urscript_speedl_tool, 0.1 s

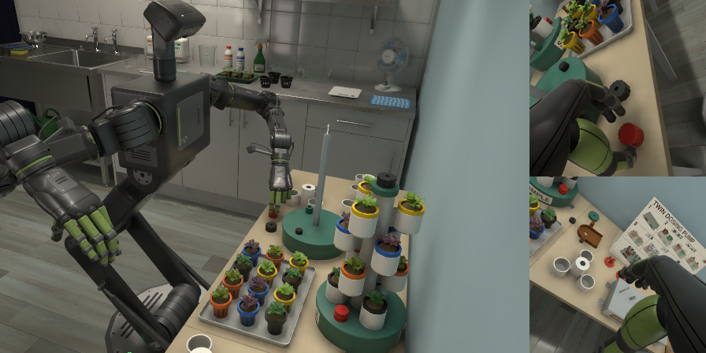R -283 418 564, 0 100 -2, 95 0 -33, 96, tips 15 -12 123, 21 106 124, 4 106 125, -13 107 122, -28 104 102. L 69 691 1193, 0 100 0, -2 0 100, 44, tips 15 -17 124, 24 -76 125, 6 -76 125, -10 -40 66, -22 -39 60. Base. Camera 734, 2 44 90, 100 -6 0

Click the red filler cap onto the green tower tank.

speedl(in_tool([0.000, 0.000, 0.000, 0.00, 0.00, 0.00]), a=5) # right
rq_move(0) # right
set_thumb([0.000, 0.000, 0.000]) # right
set_index([0.000, 0.000, 0.000]) # right
set_middle([0.000, 0.000, 0.000]) # right
set_ring([0.000, 0.000, 0.000]) # right
set_little([0.000, 0.000, 0.000]) # right
speedl(in_tool([0.003, -0.001, 0.057, 0.00, 0.00, 0.00]), a=5) # left
rq_move(138) # left
set_thumb([0.000, 0.000, 0.000]) # left
set_index([0.000, 0.000, 0.000]) # left
set_middle([0.000, 0.000, 0.000]) # left
set_ring([0.000, 0.000, 0.000]) # left
set_little([0.000, 0.000, 0.000]) # left
set_base([0.000, 0.000, 0.00])
